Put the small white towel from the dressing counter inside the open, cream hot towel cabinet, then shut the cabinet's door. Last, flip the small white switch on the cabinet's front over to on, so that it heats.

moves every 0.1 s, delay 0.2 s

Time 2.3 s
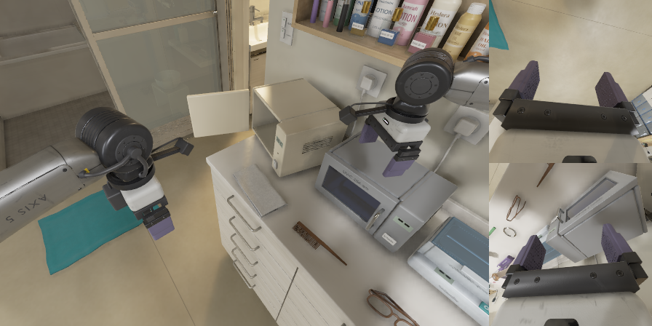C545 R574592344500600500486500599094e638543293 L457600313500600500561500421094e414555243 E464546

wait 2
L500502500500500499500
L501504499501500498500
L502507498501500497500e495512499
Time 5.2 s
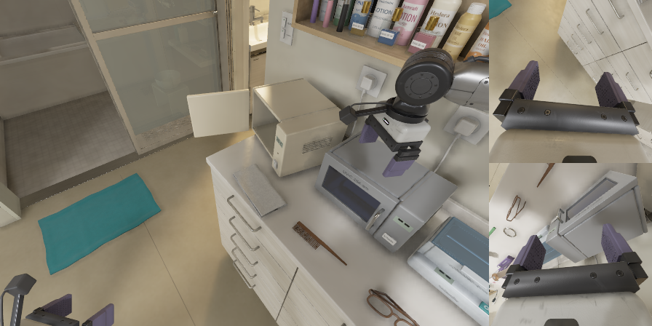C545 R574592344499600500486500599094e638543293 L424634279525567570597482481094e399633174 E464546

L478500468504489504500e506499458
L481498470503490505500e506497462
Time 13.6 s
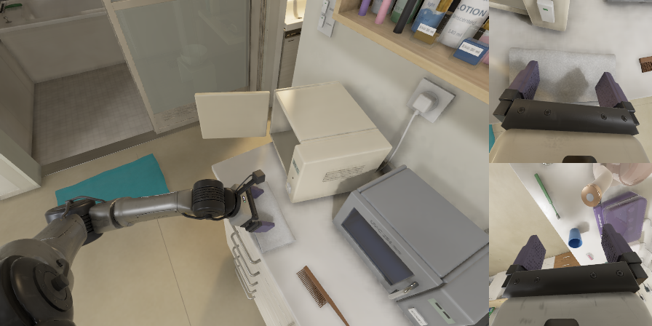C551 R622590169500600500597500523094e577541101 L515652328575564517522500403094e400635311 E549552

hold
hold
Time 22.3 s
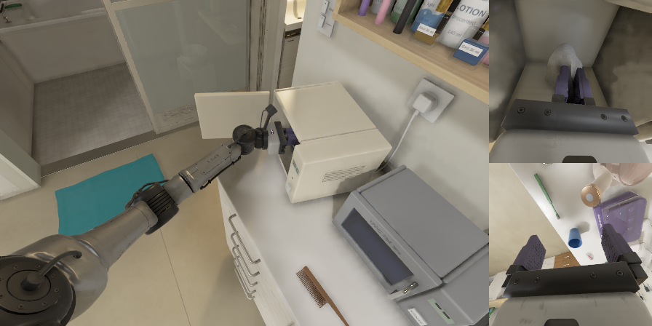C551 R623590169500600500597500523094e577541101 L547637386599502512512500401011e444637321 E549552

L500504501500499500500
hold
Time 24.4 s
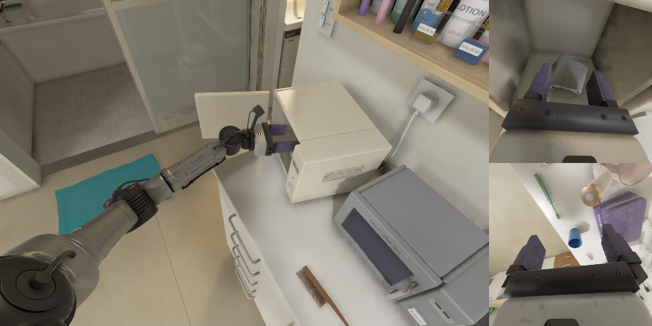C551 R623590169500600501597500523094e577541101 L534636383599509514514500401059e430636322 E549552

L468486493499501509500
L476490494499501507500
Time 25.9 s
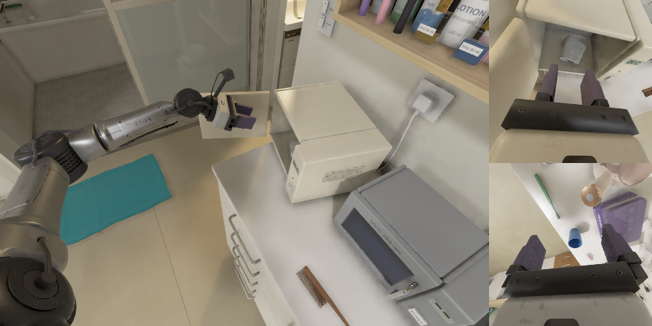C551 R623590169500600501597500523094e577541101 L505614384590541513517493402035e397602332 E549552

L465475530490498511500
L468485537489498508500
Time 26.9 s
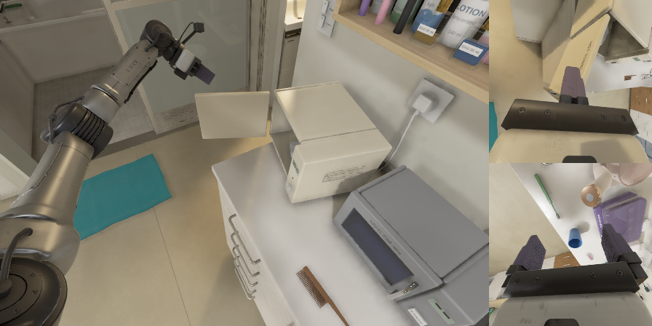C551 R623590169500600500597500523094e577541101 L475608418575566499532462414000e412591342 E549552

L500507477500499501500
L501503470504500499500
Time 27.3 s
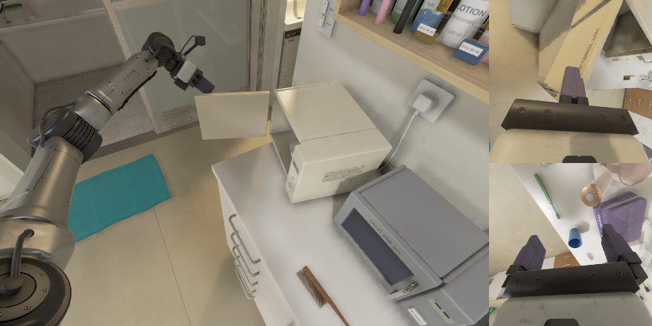C551 R623590169500600501597500523094e577541101 L475613410572569498537459416000e406593340 E549552

L512507456508501497500
L517504458509502497500
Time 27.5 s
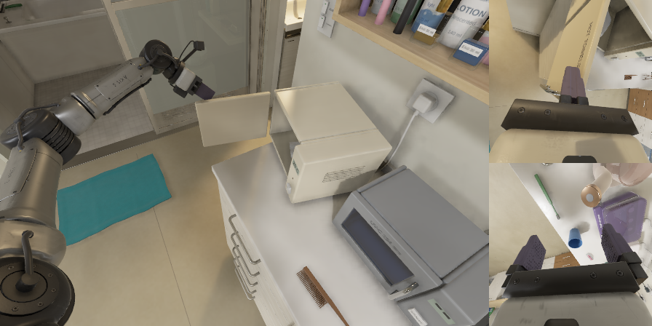C551 R623590169500600501597500523094e577541101 L476614402574568501536463414000e397590336 E549552

L522503460509502497500
L527504462509502497500
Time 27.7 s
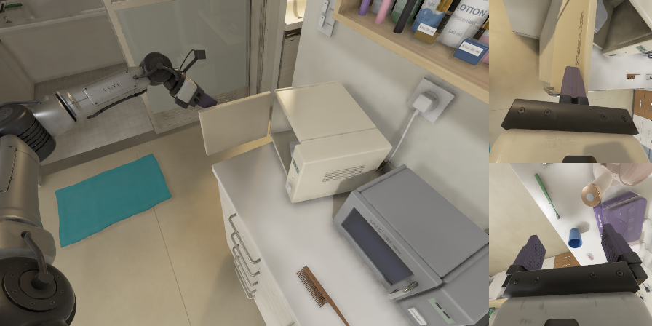C551 R622590169500600501597500523094e577541101 L479615393575566505535467412000e389584333 E549552

L530505466510501497500
L534505470511501497500
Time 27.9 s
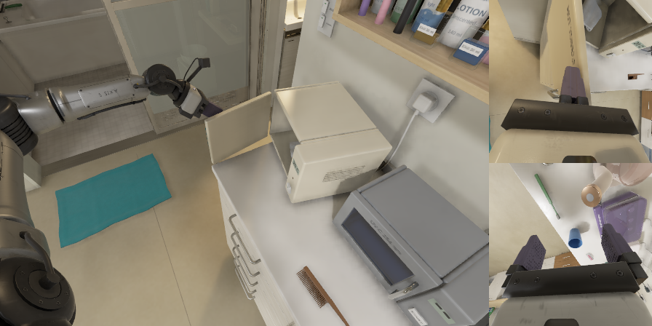C551 R622590169500600501597500523094e577541101 L484616385576564508533473410000e385577331 E549552

L537504474511501497500
L540504478511501497500
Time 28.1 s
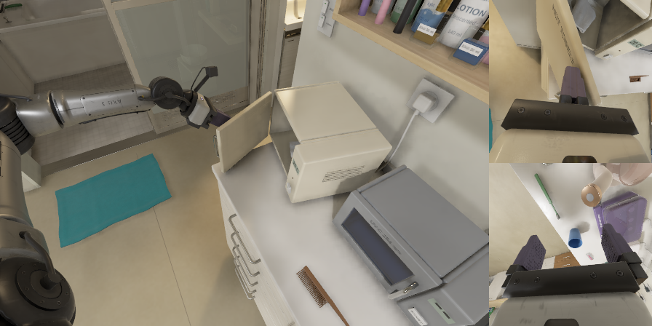C551 R622590169500600500597500523094e577541101 L490617378577562513532479408000e385576331 E549552

L542504483511501498500
L542504489510500499500
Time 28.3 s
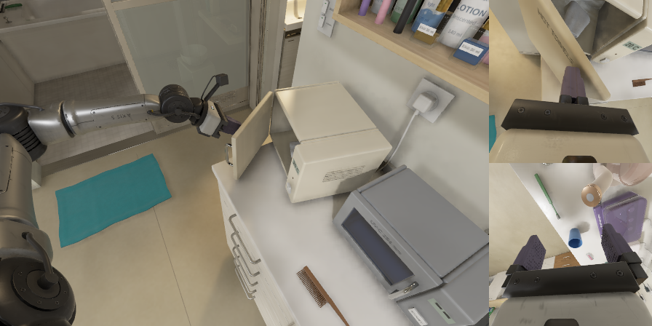C551 R622590169500600500597500523094e577541101 L499618372579559517531486406000e387582331 E549552

L541503494508500499500
L534502497506500499500
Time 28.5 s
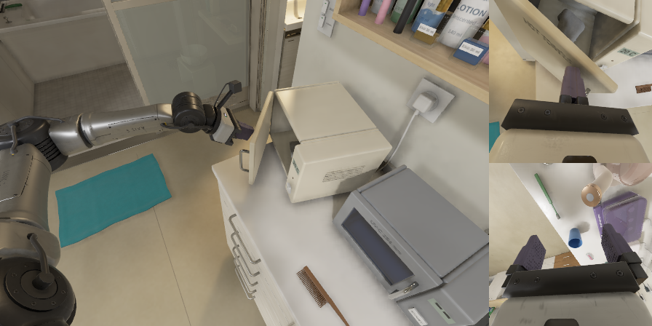C551 R622590169500600500597500523094e577541101 L507619369579557521530493405000e392591333 E549552

L526501499
L518500500
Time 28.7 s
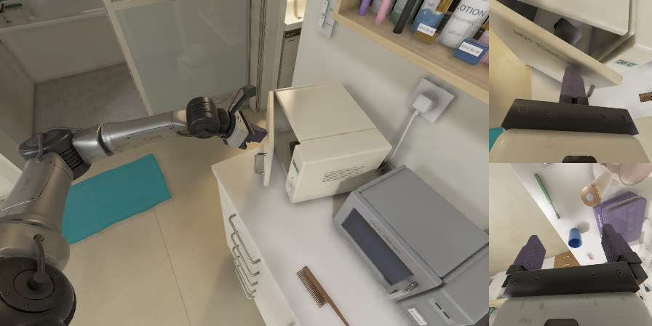C551 R623590169500600500597500523094e577541101 L516619368580555524530498405000e399601334 E549552

L514500501
L512500501
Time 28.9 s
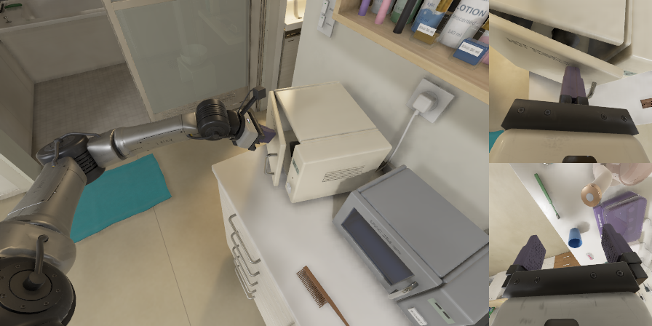C551 R622590169500600500597500523094e577541101 L521620368580555525530499405000e405606335 E549552

L511500501
hold
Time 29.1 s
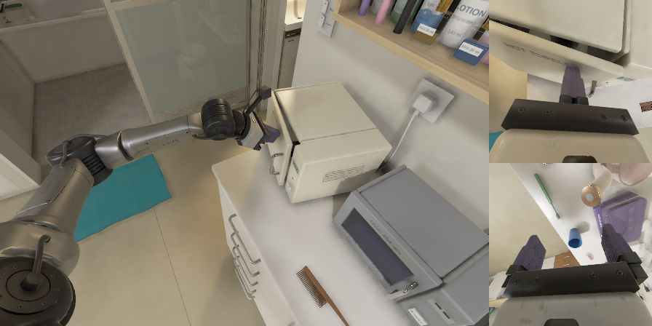C551 R622590169500600500597500523094e577541101 L524620368580555525530499405000e408608335 E549552

L502500500
hold
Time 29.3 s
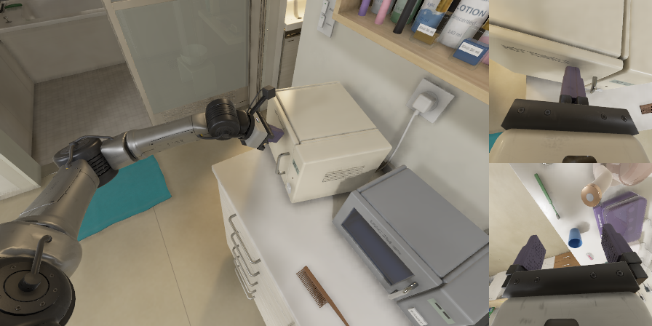C551 R623590169500600500597500523094e577541101 L526620368580555525530499405000e411609336 E549552

hold
L487504494501500499500
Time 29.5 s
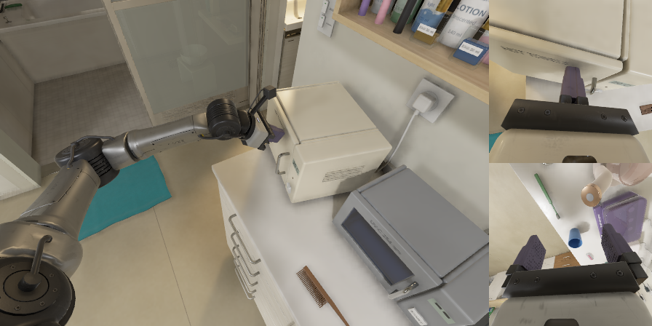C551 R622590169500600500597500523094e577541101 L526620368580555525530499405000e411609336 E549552

L475510485502501497500
L473522474502502496500
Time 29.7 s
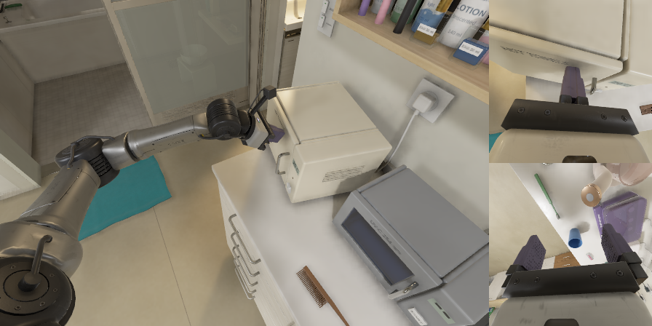C551 R623590169500600501597500523094e577541101 L526620368580554525530499405000e411609336 E549552

L482531467502502496500
L496538463501502496500
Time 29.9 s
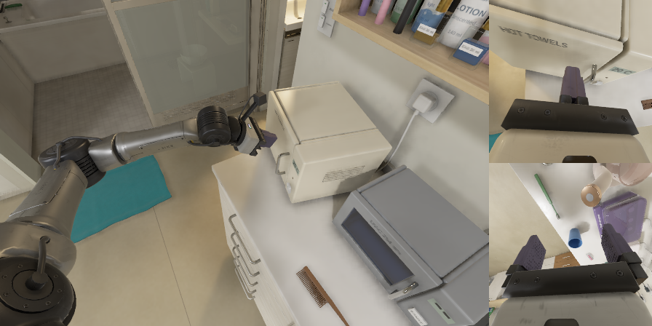C551 R622590169500600501597500523094e577541101 L519622364582552526530500405000e405607334 E549552

L506540464501501497500
L511538468501501497500
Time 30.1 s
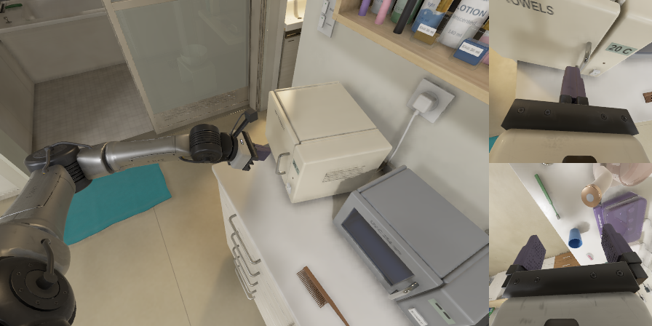C551 R622590169500600501597500523094e577541101 L516630357583549525528501404000e398608330 E549552

L513533473
L515526483500501499500
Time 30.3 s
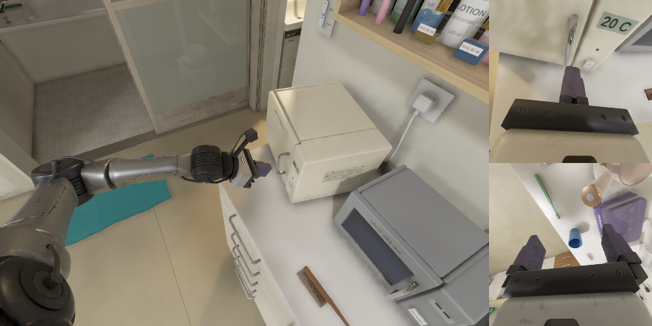C551 R623590169500600501597500523094e577541101 L518638350585547525528501404000e398615326 E549552

L517517492
L518511500
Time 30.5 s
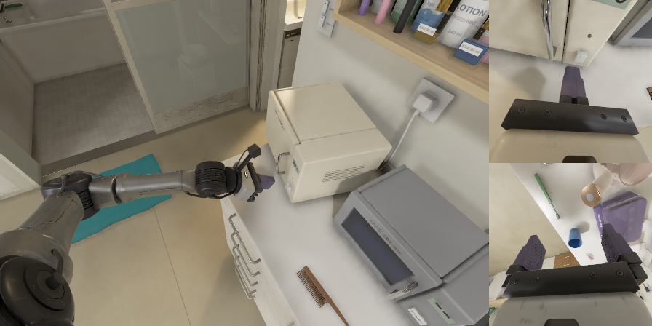C551 R622590169500600500597500523094e577541101 L521645344585546524527501404000e400623322 E549552

L518508503e518509502
L512504503
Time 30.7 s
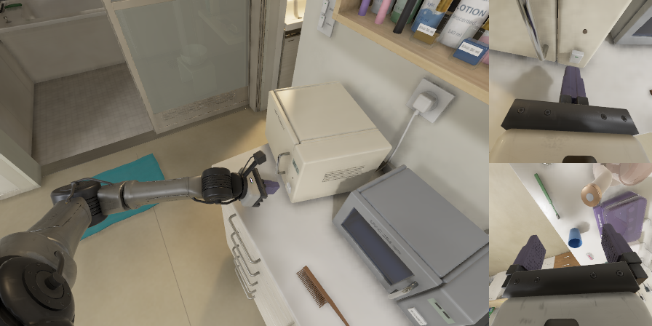C551 R623590169500600500597500523094e577541101 L525648343586546524527501404000e403628320 E549552

hold
hold
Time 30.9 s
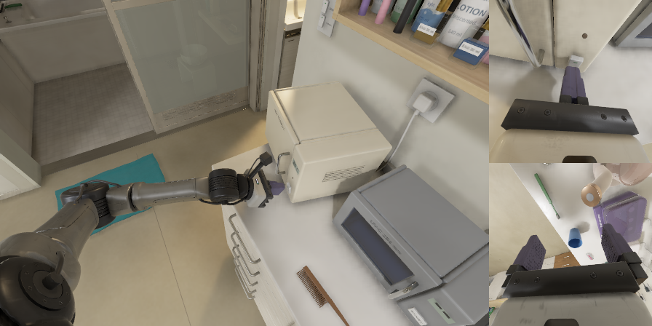C551 R623590169500600500597500523094e577541101 L528649344586546524526501404000e407630320 E549552

hold
hold
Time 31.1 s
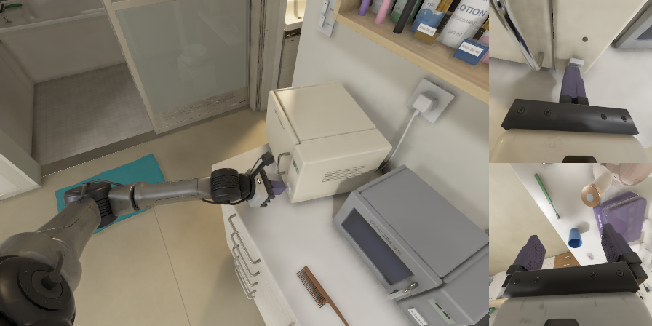C551 R622590169500600500597500523094e577541101 L529649344586546524527501404000e409631320 E549552

L502500501
L504500501
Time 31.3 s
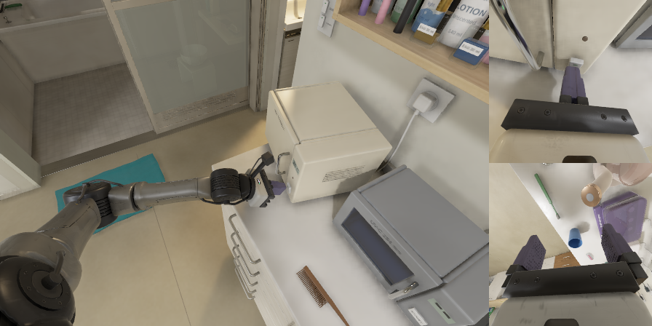C551 R623590169500600500597500523094e577541101 L529649344586546524527501404000e408631320 E549552

L506500501
L505500501
